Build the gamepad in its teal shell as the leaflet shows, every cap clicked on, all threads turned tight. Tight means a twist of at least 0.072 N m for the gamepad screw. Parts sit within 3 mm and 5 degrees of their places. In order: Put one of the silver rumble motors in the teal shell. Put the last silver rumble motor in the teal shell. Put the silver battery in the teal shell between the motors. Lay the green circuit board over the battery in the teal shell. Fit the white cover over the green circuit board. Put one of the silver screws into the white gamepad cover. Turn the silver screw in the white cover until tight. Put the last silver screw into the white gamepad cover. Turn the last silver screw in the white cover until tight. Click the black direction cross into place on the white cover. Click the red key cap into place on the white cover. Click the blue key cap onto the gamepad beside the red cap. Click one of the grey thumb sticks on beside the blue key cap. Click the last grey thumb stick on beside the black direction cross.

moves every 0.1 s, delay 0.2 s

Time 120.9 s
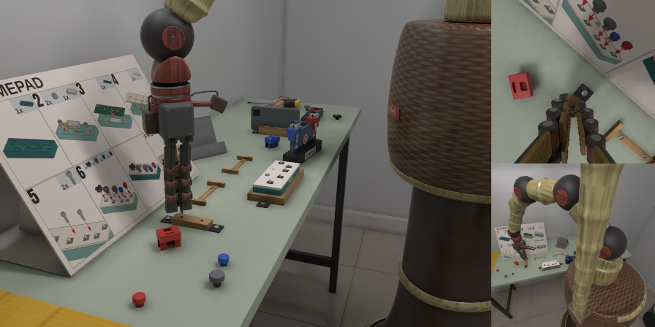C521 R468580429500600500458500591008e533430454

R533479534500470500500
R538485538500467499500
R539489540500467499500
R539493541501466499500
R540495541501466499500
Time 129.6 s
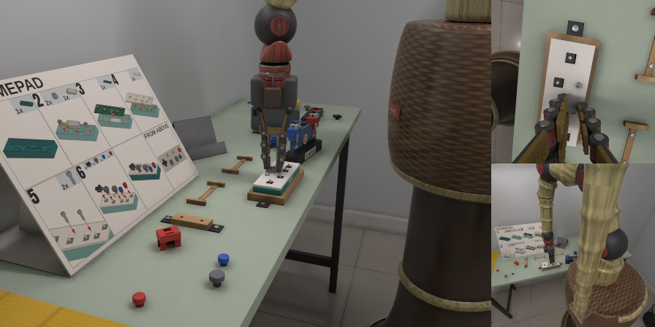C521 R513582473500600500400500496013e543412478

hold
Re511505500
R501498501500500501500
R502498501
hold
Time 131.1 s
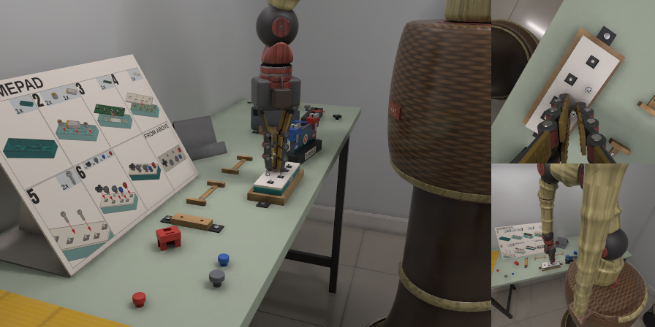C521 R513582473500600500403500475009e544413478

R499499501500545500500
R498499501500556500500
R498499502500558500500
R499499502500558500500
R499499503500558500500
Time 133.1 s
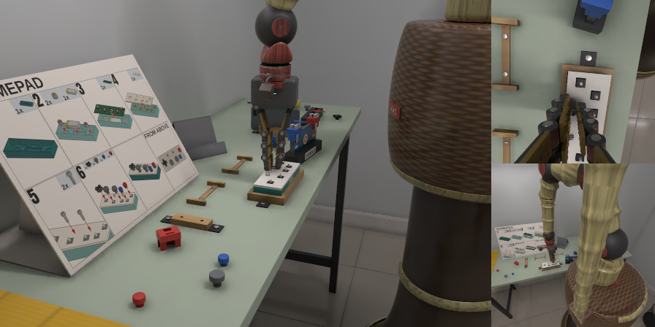C521 R513582476500600500591500457008e543413480

R503499499500554500505
R502499500500535500500
hold
R502499501500502499500
R501499501500496499500
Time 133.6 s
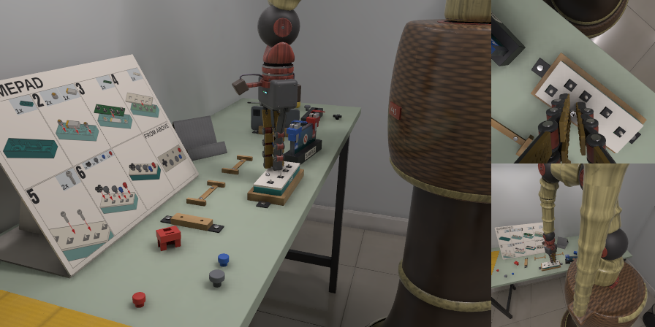C521 R514582475500600500529500404010e544413480

R500497501500476500500
R499495502500455500500
R499495503500444500500
R498497503500442500500
R498498503499442500500
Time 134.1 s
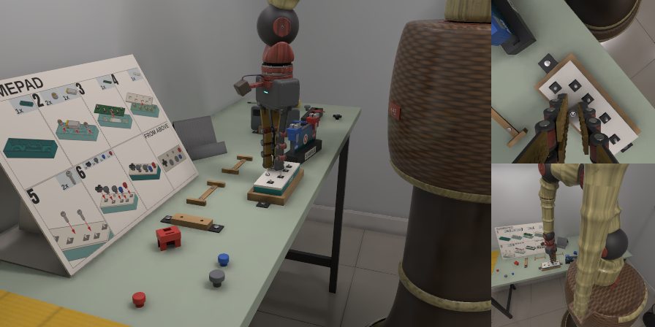C521 R514582476501600500566500425013e544412480

R498498502499442500500
R498498501499442500500
R498499500500442500500
R498499500500442500500
R499498499500442500500
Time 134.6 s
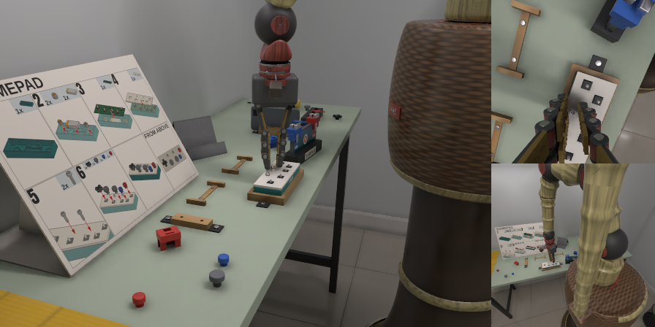C521 R513581476500600500598500521013e543412480

R499498499499442500500
R499498498499441500500
R500499498499442500500
R500498498500442500500
R501498498500442500500
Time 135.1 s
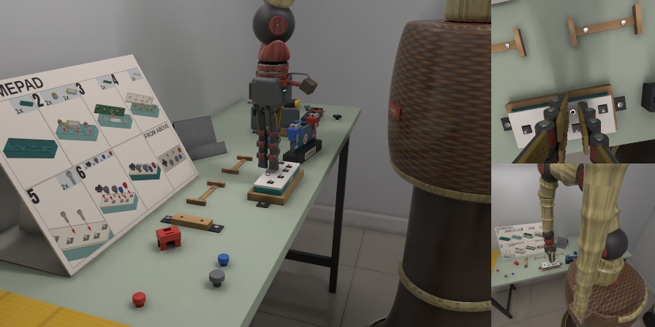C521 R512581475500600500528500596013e542412479

R501498498499442500500
R503499498499442500500
R503499499500442500500
R503498499500441501500
R503498500499441500500
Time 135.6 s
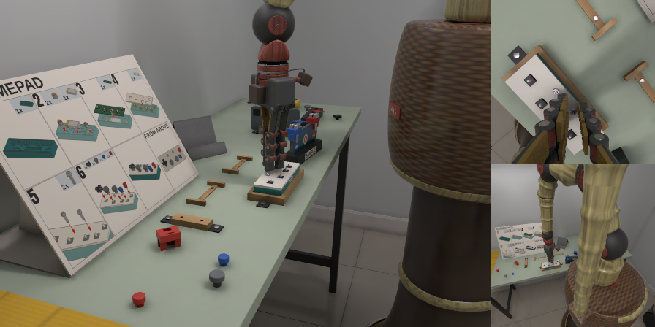C521 R512581474500600500431500572013e542412478

R504500501499442500500
R503501501500446500500
R503500501500466500500
R502499501500487500500
hold
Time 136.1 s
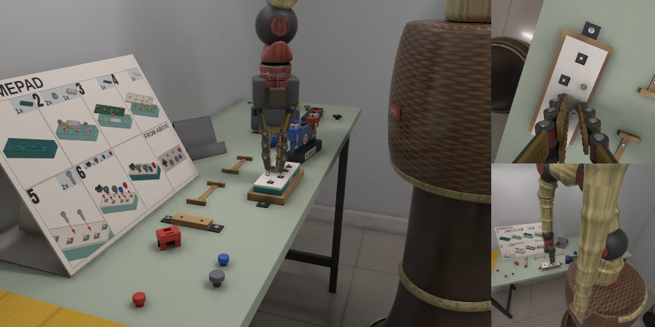C521 R513582473500600500402500479013e543413478

hold
R501499501
R501500501500500500495
hold
hold
hold
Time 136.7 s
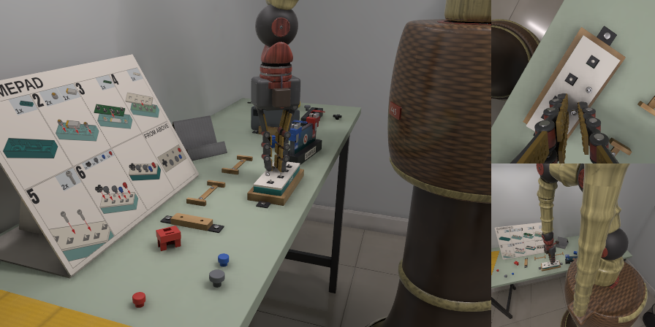C521 R513582473500600500403500475013e543413478

hold
hold
R501499501500504500497
R500499501500524500500
R499499501500545500500
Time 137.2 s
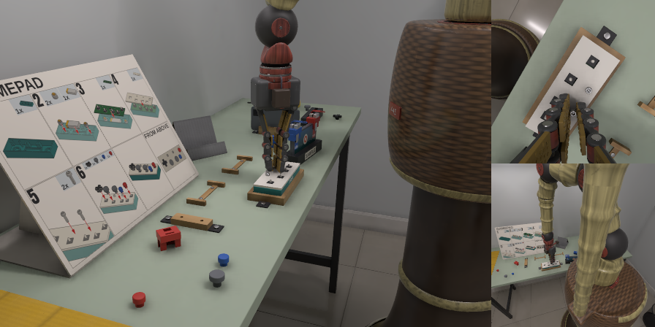C521 R513582473500600500403500475008e543413478

R498499501500556500500
R498499502500558501500
R498499503500558501500
R498499503500558500500
R499499504500558500500
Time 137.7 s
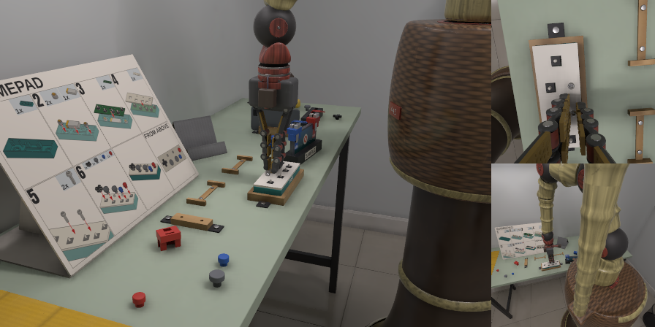C521 R512582473500600500418500557008e542413478

R499499504500558500500
R501499504500558500500
R501499504501558500500
R502499504501558500500
R502499504500558500500
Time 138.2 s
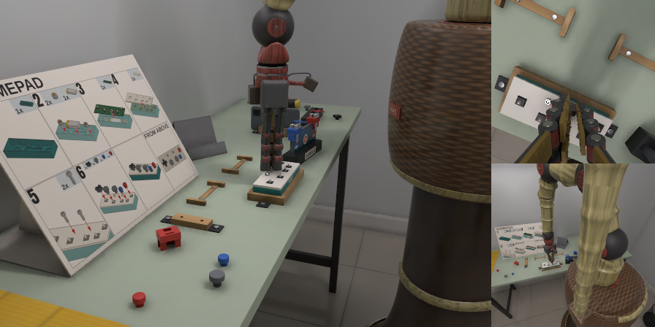C521 R511582475500600500510500600008e541413479

R503499504500558500500
R503499503501558500500
R504499503501558500500
R504499502500559500500
R504499502500559500500
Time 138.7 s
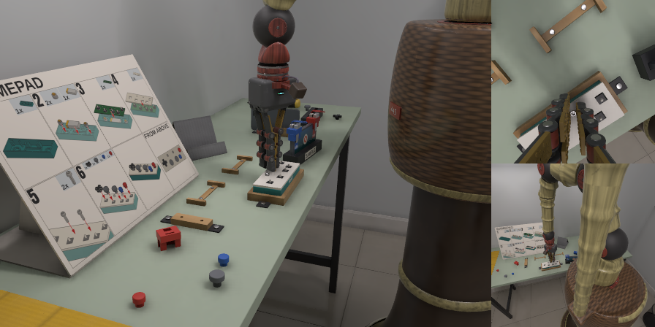C521 R512583476500600501591500540008e542413480

R504499501501558500500
R504499500501558500500
R504499500500558500500
R504499499500558500500
R503499499500554500506
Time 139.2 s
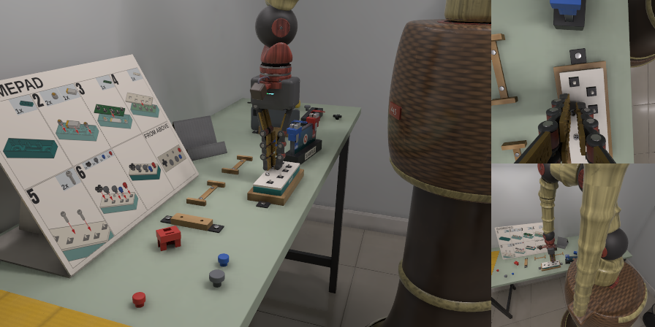C521 R514583476500600500579500439008e542413480

R502499500500535500500
hold
hold
hold
hold
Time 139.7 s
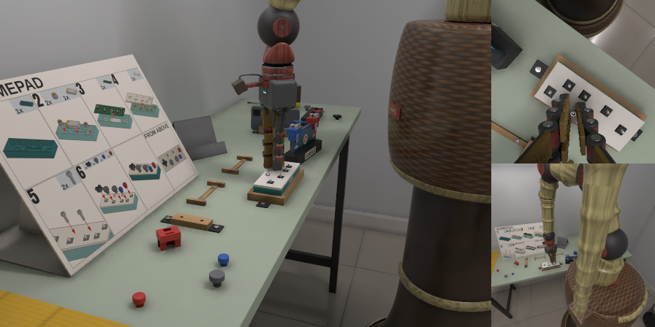C521 R514583475500600500529500404009e543413479

R501499501500496500500
R500497502500477500500
R500496503500455500500
R499496503500444500500
R498497503500442500500
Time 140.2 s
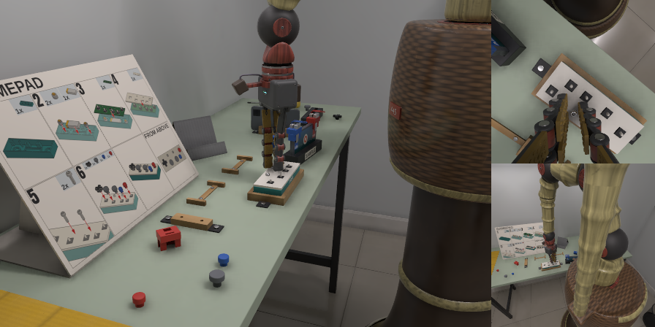C521 R514582476501600500549500413014e543412480

R497498502500442500500
R498498501500442500500
R498498501499442500500
R498498500499442500500
R498498500500442500500
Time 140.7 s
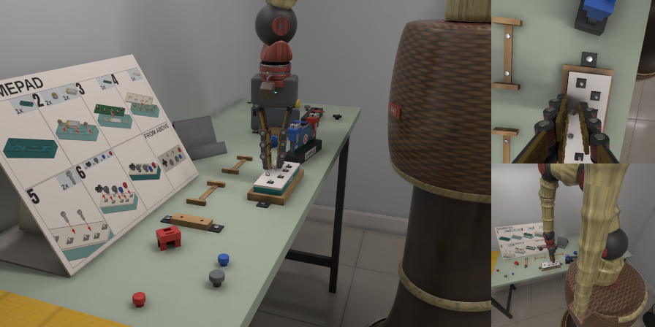C521 R513582476500600501600500500014e542412480

R498498499500442500500
R499498499500442500500
R500499499499442500500
R500499498499442500500
R500499498500442500500
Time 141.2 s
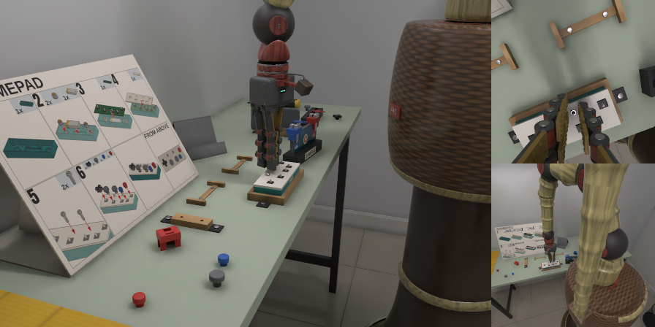C521 R512581475500600501548500587014e541412479

R501498498500441500500
R502498498500441500500
R502498498499442500500
R503499498499442500500
R504499499500442500500
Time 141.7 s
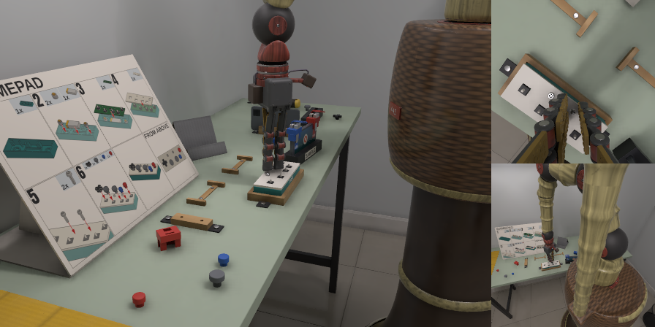C521 R512581474500600500447500585014e541412478

R504499500500442500500
R503499501500442500500
R503500501499446500500
R503500501499465500500
hold
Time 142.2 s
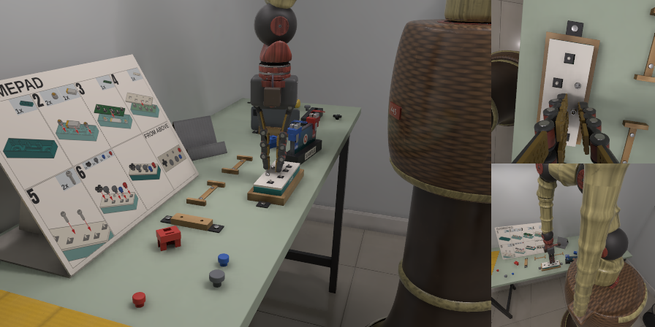C521 R513582473500600500400500496014e542412478

hold
hold
R501500501
R501501501500500500494
hold
hold
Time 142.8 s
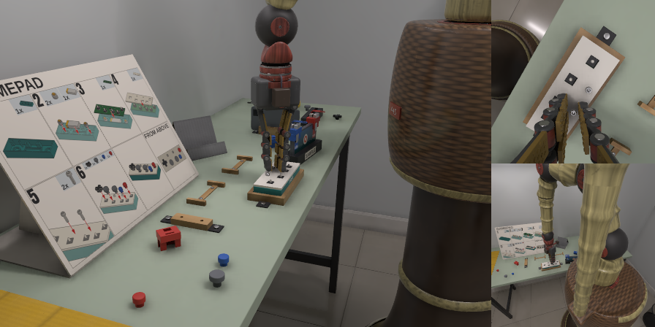C521 R513582473500600499403500475014e542413478

hold
hold
hold
R501499501500504501500
R500499501500523500500
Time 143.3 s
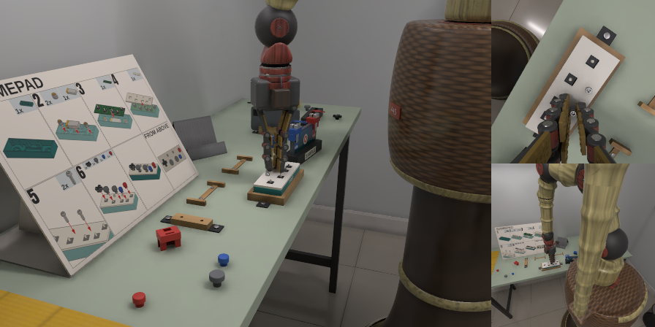C521 R513583473500600499403500475008e542413478

R499499501500545500497
R498499501500556500500
R498499502500558500500
R498499502500558500500
R499499503500558500500
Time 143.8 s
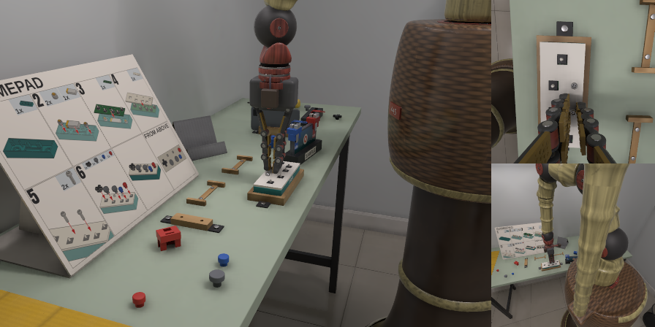C521 R512583473500600499412500548008e541413478

R499499503501558500500
R500499504501559500500
R500499504500558501500
R501499504500558501500
R501499504500558500500
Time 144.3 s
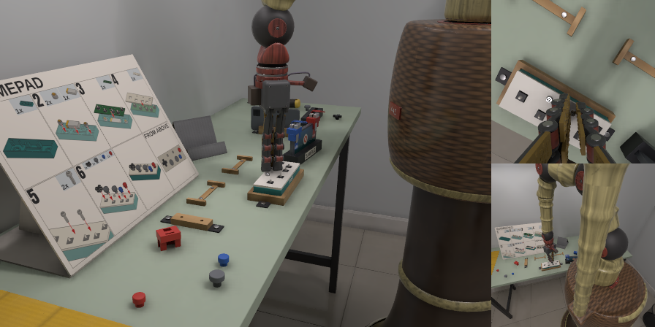C521 R511583475500600500499500600008e540413479

R502499504500558500500
R503499504501558500500
R503499504501558500500
R504499503500559500500
R504499503500559500500
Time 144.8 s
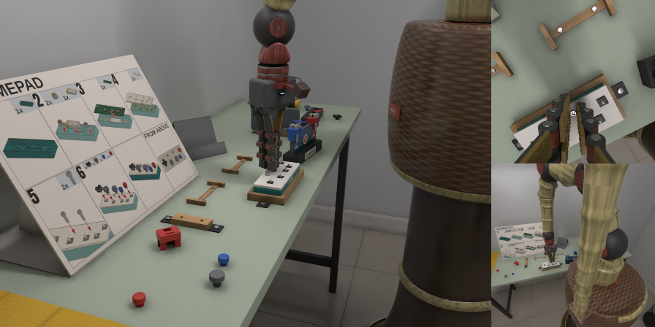C521 R512583476500600501587500550008e540413479

R504499502500558500500
R504499501501558500500
R504499501501558500500
R504499500500558500500
R504499499500558500500
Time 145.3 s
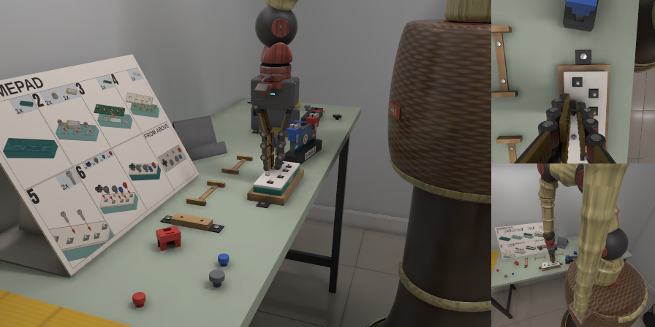C521 R514583476500600500586500448008e541413479

R503499499500554500506
R503499500500535499500
hold
R502499501500502500500
hold
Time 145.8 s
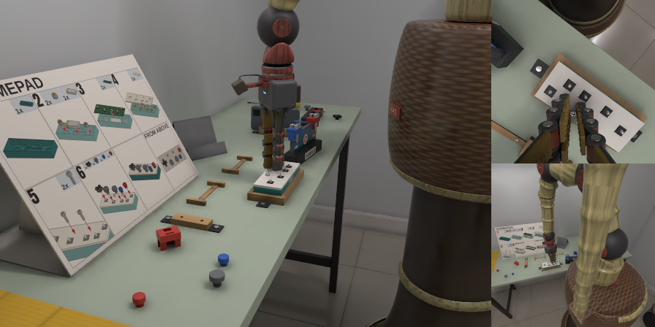C521 R514583475501600500529499404008e541413479

hold
R501499501500496500500
R500498502500476500500
R500496503500455500500
R499496503500444500500
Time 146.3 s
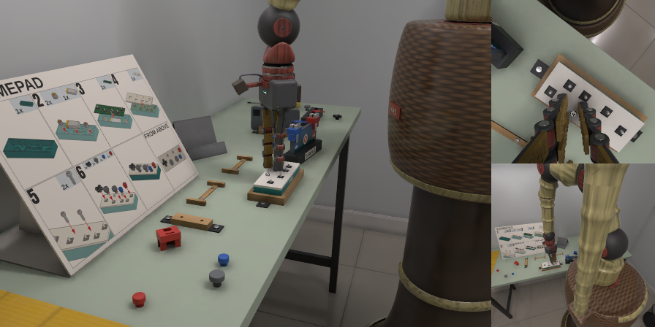C521 R514582475500600500541500409014e542412479

R498497503500442500500
R498498503500442500500
R498498502500442500500
R498498501500442500500
R497498500500442500500
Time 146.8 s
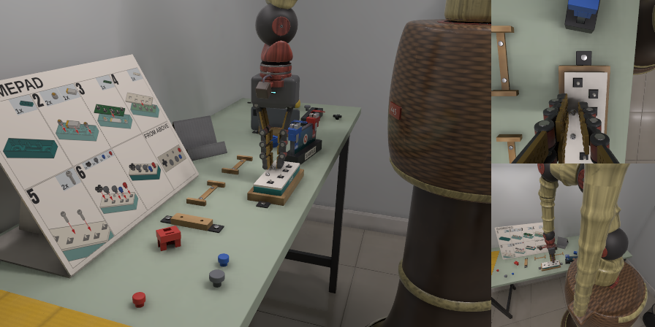C521 R513582476500600501599500490014e542412480

R498498500499442500500
R498498499499442500500
R499499499500442500500
R499498498500442500500
R500498498500442500500
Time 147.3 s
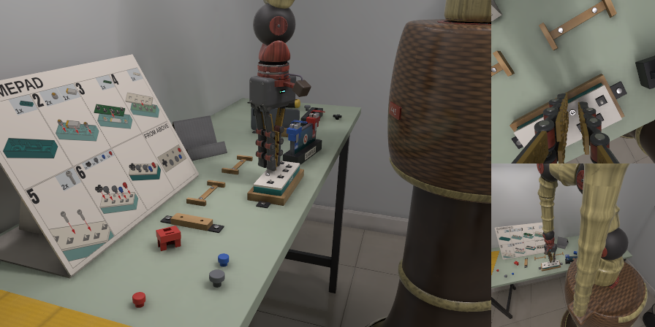C521 R512582476500600501557500582014e541412479

R500498498499442500500
R501499498499442500500
R502499498500442500500
R503499498500441500500
R503498498500441500500
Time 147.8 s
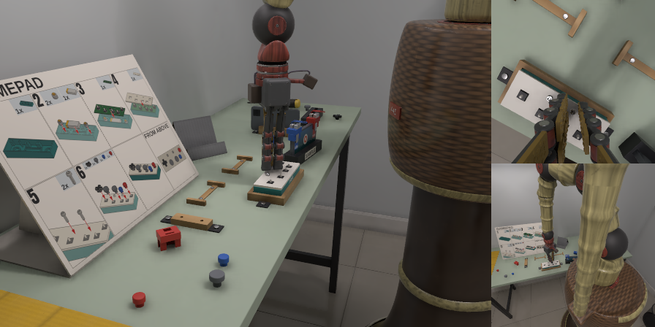C521 R512582474500600500457500590014e540412478

R503498499500442500500
R504499500499442500500
R504500501499442500500
R504501501500446500500
R502500501500465500500
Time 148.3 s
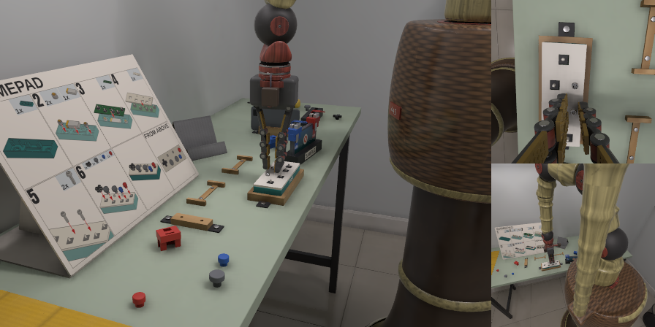C521 R513582473500600499400500506014e541412478

hold
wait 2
R501499501
R501500501500500500494
hold
hold
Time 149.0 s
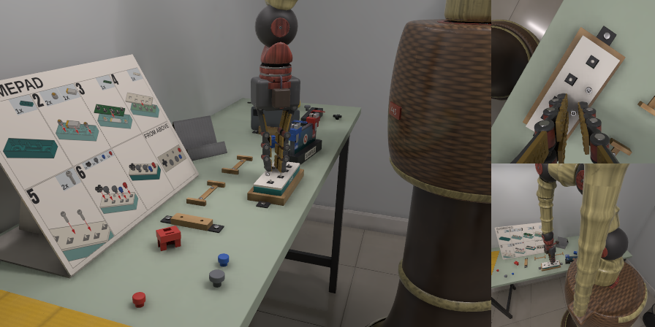C521 R513582473501600500403500475014e541412478

hold
hold
hold
R501499501500504501500
R500499501500523501497
R498499501500545500500
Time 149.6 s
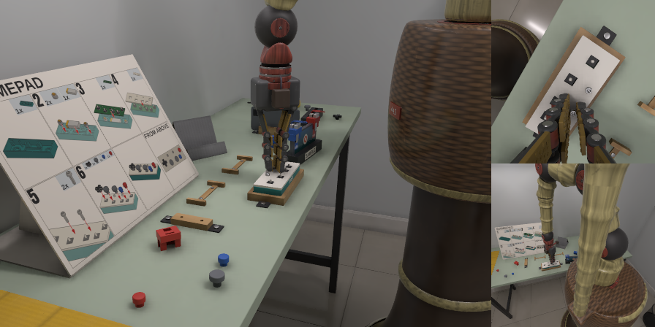C521 R513583473500600500403500476008e541412478

R498499501500556500500
R498499502500558500500
R498499502500558500500
R499499503500558500500
R499499504500558500500
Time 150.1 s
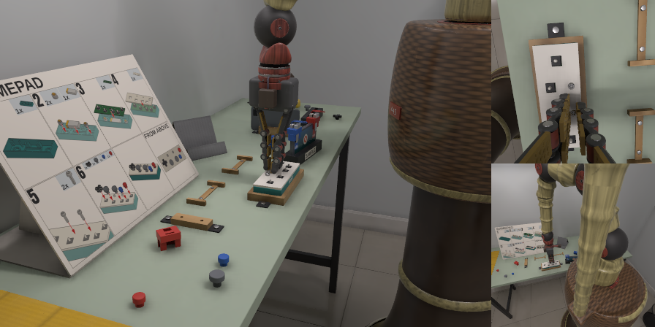C521 R512583473500600500418500557008e540413478

R499499504500558501500
R500499504500558501500
R501499504500558500500
R502499504500559500500
R502499504501558500500
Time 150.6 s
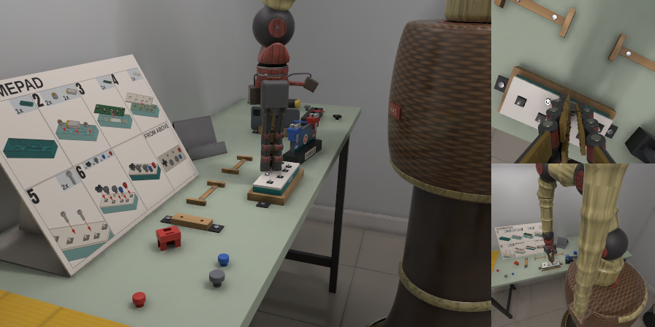C521 R511583475499600500510500600008e540413479

R503499504501558500500
R503499503500558500500
R504499503500558500500
R504499502500558500500
R504499502501558500500
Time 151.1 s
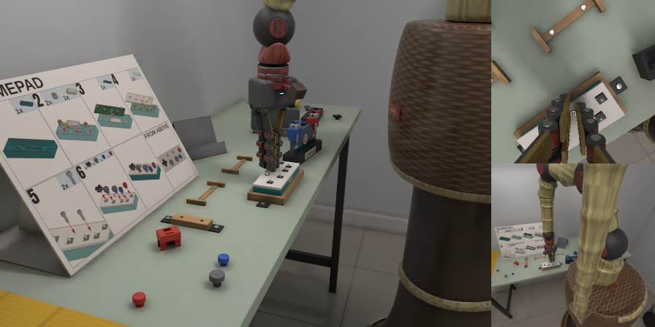C521 R512583476500600500592500540008e540413480

R504499501501558500500
R504499500500558500500
R504499500500559500500
R504499499500558500500
R503499499500554500506
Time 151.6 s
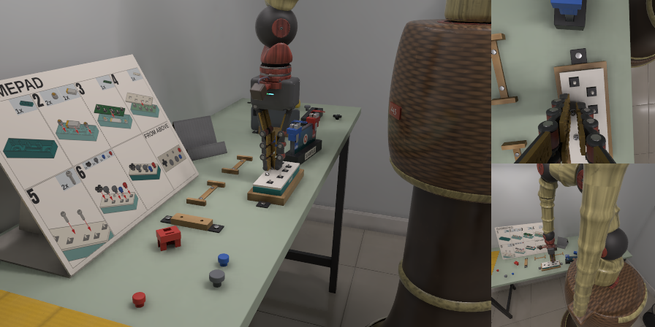C521 R514583476500600500580500440008e541413479

R502499500500535500500
hold
hold
hold
hold
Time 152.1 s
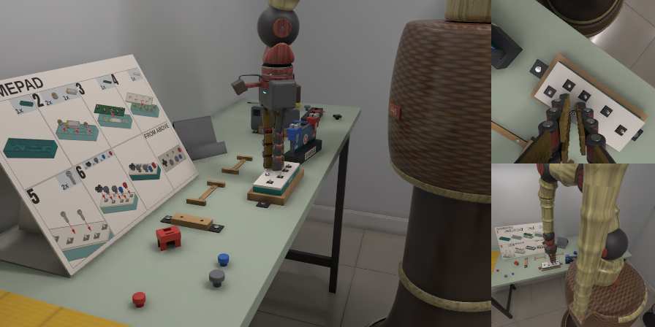C521 R514583475500600500529500404009e541413479

R501499501500496500500
R501497502500476500500
R500496503500454500500
R499496503500443500500
R498497502500441500500
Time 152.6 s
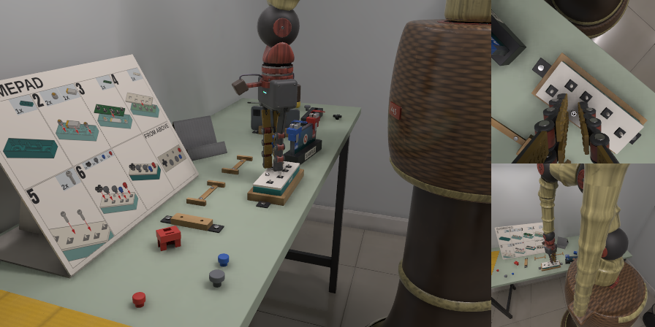C521 R514582476500600500550500413014e542412479

R498498502500441500500
R498498502500441500500
R498498501500442500500
R497498500499442500500
R498499500499441500500
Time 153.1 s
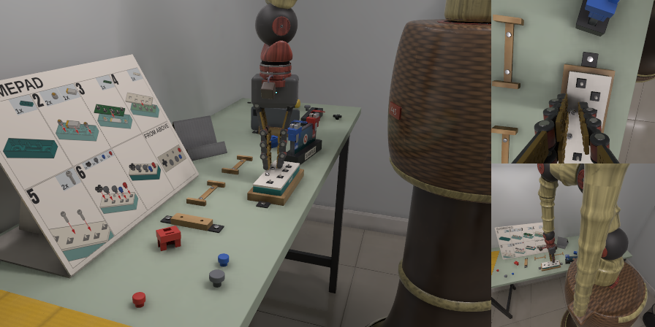C521 R513582476500600501600500503014e541412479

R498499500500441500500
R499498499500441500500
R499498498500441500500
R500498497500441500500
R501498498500441500500
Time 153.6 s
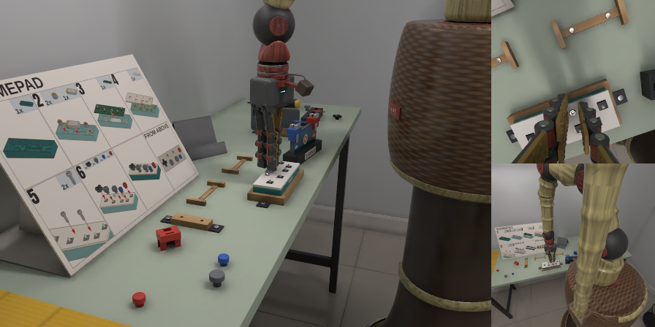C521 R511582475500600500546500589014e540412479

R502498498499441500500
R502499498499441500500
R502500498500441500500
R503501499500445500500
R503501500500465500500
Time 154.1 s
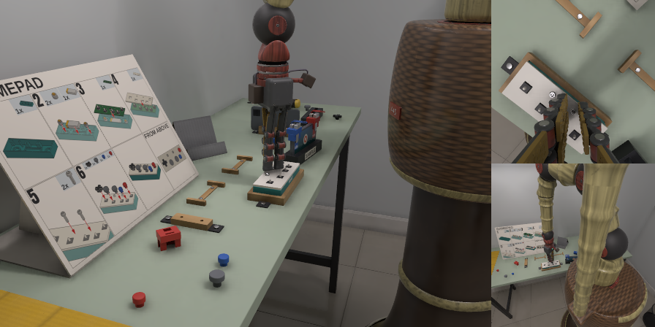C521 R511582474499600500443500582014e540412478

R502499501500487500500
hold
hold
R500500500
hold
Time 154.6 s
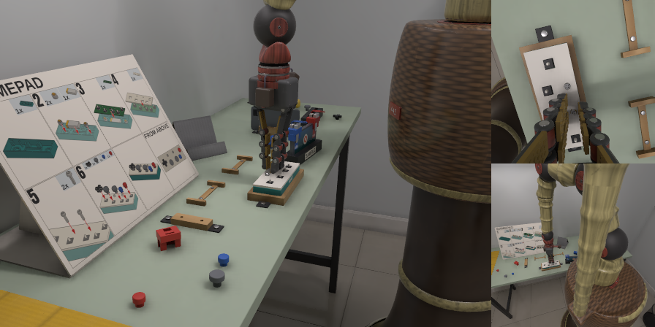C521 R512582473500600500415500552014e540412478

R500500500
R500499501500500500486
R501500501
hold
hold
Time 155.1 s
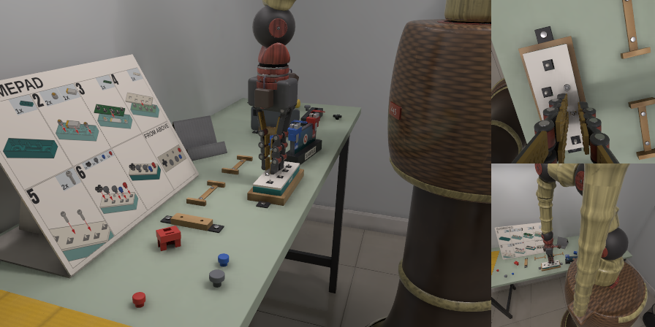C521 R512583473500600500415500552014e540413478

hold
hold
R501499501
hold
R501499501500503500500
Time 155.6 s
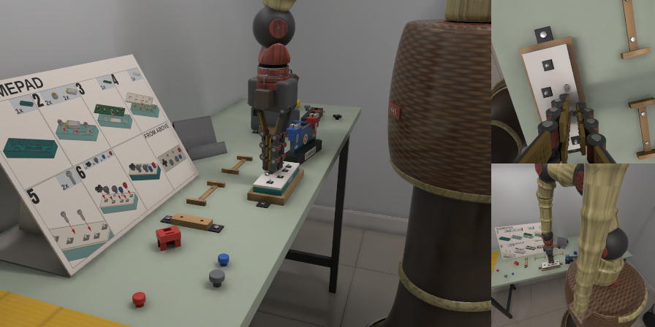C521 R512583473500600500415500552008e540413478

R500499502500520500500
R499499503500539501500
R499499503500548501500
R500499503500550500500
R500499504500550500500
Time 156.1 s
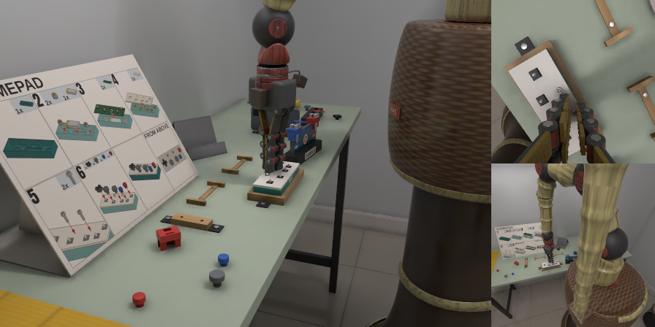C521 R511583474499600500447500585008e540413478

R500499504500550500500
R501499504500550500500
R501499504500550500500
R502499504501550500500
R502499504501547500500
